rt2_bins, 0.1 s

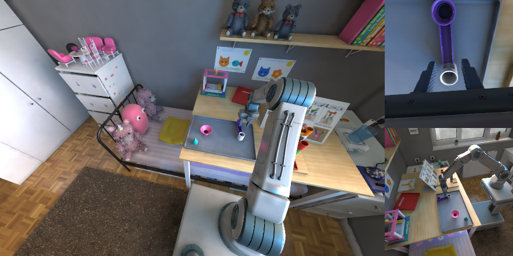R 650 -27 110, -1 -1 -100, 14 -99 1, 41. Base. Camera -3 170 784, 61 16 -78, 25 -97 0

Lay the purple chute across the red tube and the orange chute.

0 128 128 128 128 128 128 160 128 128 128
